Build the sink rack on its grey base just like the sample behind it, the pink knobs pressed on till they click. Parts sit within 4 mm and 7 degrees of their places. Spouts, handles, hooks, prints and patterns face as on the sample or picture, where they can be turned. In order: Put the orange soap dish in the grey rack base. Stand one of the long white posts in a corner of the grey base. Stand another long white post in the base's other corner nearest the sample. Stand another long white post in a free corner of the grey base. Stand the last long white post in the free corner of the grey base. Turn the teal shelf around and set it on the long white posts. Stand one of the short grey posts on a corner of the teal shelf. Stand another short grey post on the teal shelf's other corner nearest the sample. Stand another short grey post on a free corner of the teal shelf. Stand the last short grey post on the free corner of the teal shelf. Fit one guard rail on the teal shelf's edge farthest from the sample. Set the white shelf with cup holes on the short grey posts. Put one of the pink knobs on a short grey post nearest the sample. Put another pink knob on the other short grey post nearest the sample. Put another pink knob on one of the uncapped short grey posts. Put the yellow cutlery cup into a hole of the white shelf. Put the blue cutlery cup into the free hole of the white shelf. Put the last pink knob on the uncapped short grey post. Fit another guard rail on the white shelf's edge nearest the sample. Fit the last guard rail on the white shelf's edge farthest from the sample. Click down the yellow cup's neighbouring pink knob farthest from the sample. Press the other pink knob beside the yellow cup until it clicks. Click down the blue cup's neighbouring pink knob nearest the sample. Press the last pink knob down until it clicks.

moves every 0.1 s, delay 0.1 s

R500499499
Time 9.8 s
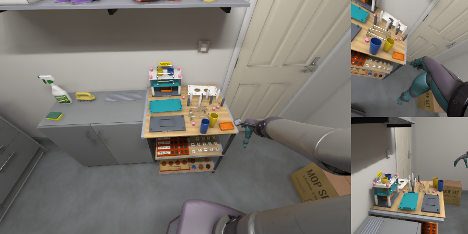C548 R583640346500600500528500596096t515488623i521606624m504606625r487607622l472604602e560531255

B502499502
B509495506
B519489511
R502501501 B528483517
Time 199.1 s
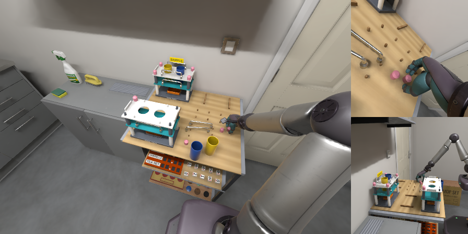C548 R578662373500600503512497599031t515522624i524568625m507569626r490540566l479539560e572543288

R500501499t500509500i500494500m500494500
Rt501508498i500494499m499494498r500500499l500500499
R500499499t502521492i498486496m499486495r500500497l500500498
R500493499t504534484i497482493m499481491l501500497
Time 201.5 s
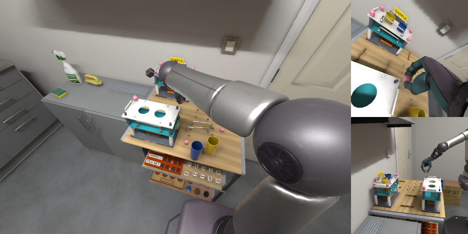C548 R505606374502600503545497589014t515531623i524560625m506561625r490543556l478542551e535532270

R492501499t501516495i498492497m500491496
Rt501508497i499495498m500495497
Rt501508498m500495498
Ri499496499
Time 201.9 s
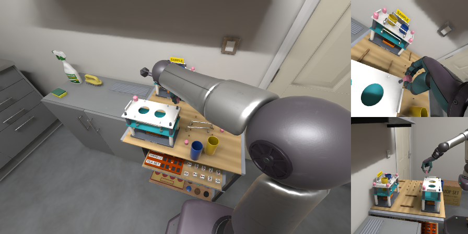C548 R501606374502600503545497589015t515530623i524560625m506561625r490543556l478542551e533532272

Rt501514496i499494498m500493497
Rt501515495
Ri499493498
Rt501514496
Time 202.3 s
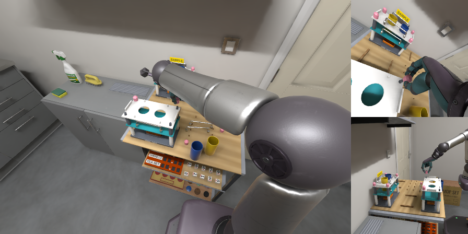C548 R501606374502600503545497589014t515531623i524560625m506561625r490543556l478542551e533532272

hold
R501500498
hold
Rt501512496
hold
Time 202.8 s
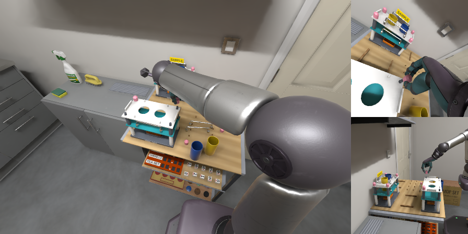C548 R501607374502600503545497589014t515531624i524560625m506561625r490543556l478542551e533532272

hold
R502508499501500501500
R502516499502501501500
R502519499
R501516499
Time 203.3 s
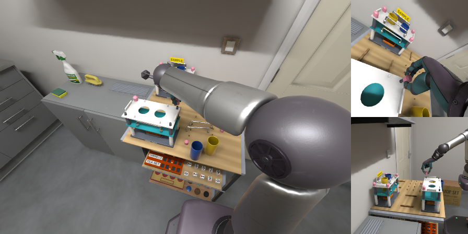C548 R502609374501600504545496589014t515531623i524559625m506561625r490543556l478542551e533532272

R501513499
R501512499
R501512499
R501511499e501501506
